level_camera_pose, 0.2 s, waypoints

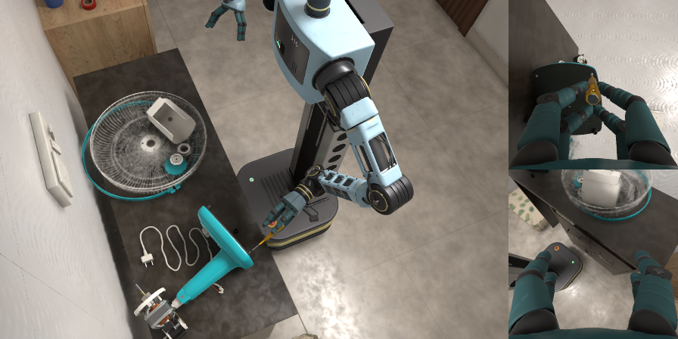R -52 1239 1240, -29 77 -57, -89 1 46, 112, tips 19 -66 131, 19 66 131, -19 66 131, -19 -66 131. L 107 1309 498, -69 14 -71, -7 -99 -13, 7, tips 18 10 131, 19 -12 131, -19 -5 130, -19 5 130. Camera 2234, 4 88 47, 100 -4 0
R487810560471577443411501546112t500500500i500500500m500500500r500500500 L527827375431514429493401487007t500500500i500500500m500500500r500500500

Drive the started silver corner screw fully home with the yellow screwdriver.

L528826373430515430558454433000t500477487i502535477m500530478r500469477
